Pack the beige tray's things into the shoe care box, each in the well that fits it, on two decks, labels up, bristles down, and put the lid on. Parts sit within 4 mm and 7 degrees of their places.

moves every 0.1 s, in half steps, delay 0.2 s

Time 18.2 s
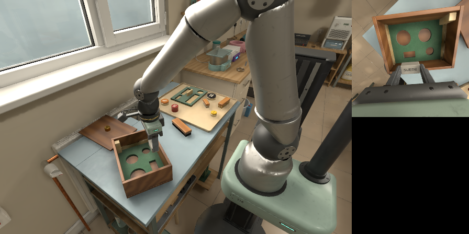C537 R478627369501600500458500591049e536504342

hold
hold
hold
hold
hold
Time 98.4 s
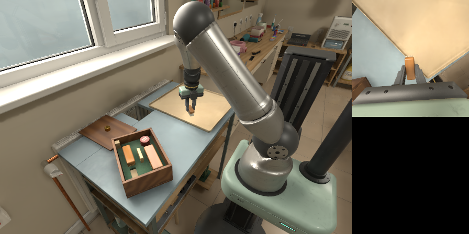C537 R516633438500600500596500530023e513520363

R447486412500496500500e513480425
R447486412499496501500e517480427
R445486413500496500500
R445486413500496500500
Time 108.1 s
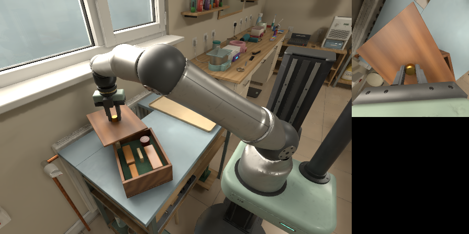C537 R441617397499600500600501508027e499533329

R560522441499516499500
R534532466499512499500
R513532487500508500500
R501520499
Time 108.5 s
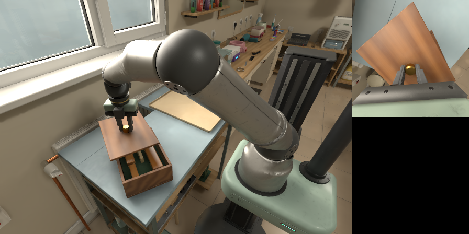C537 R455622383500600500600500493027e507527319

R500506500500502500500
hold
hold
hold
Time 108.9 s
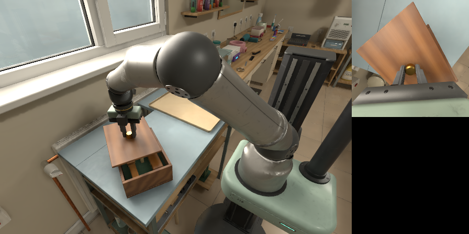C537 R455624383500600500600500491027e506528318

R516498485
R531500469e524488473
R541508456e531486466
R543518455
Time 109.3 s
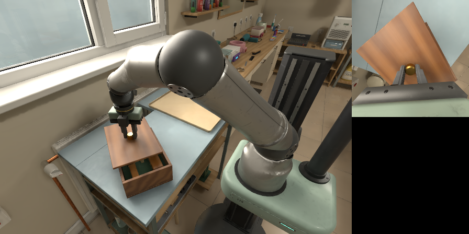C537 R458625379499600500600501491027e509527315

R530520470
R510522490
R500522500
R501516499
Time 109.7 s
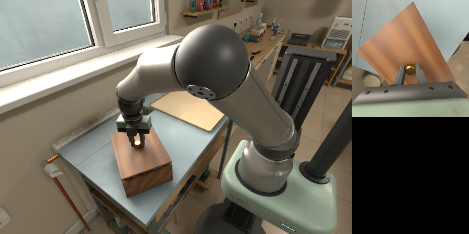C537 R464630373500600500600500491027e513525312

R500506500
hold
hold
hold
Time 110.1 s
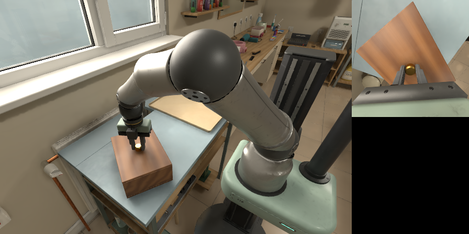C537 R464632373500600500600500491027e512526312

R500502500500500500512
hold
hold
hold
hold
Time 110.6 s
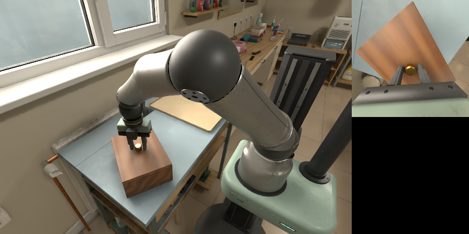C537 R464632373500600500600500491039e512526312

hold
R500476500500500500540
R500450500500500500540
R500426500500500500531
R499408499
R500400500e541472496
